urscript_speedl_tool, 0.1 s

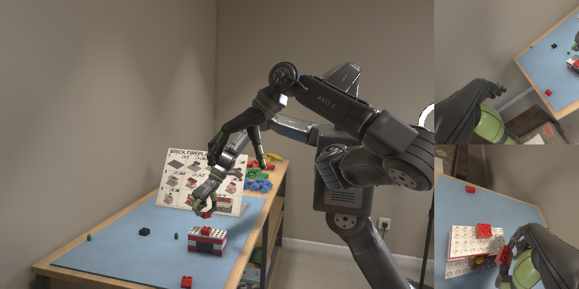R -31 492 1222, 0 100 1, -79 1 -62, 16, tips 17 25 107, 17 67 107, 7 45 62, -10 43 56, -22 42 50. L 55 182 794, 0 100 0, 96 0 -29, 96, tips 15 12 123, 21 -106 124, 4 -106 125, -13 -107 122, -28 -104 102. Base. Camera 1410, 1 18 98, 100 -3 0

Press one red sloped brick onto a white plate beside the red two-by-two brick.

speedl(in_tool([0.031, 0.067, 0.000, 0.01, -0.01, -0.71]), a=5) # right
rq_move(252) # right
set_thumb([0.000, 0.000, 0.000]) # right
set_index([0.000, 0.000, 0.000]) # right
set_middle([0.000, 0.000, 0.000]) # right
set_ring([0.000, 0.000, 0.000]) # right
set_little([0.000, 0.000, 0.000]) # right
speedl(in_tool([0.000, 0.000, 0.000, 0.00, 0.00, 0.00]), a=5) # left
rq_move(0) # left
set_thumb([0.000, 0.000, 0.000]) # left
set_index([0.000, 0.000, 0.000]) # left
set_middle([0.000, 0.000, 0.000]) # left
set_ring([0.000, 0.000, 0.000]) # left
set_little([0.000, 0.000, 0.000]) # left
set_base([0.000, 0.000, 0.00])
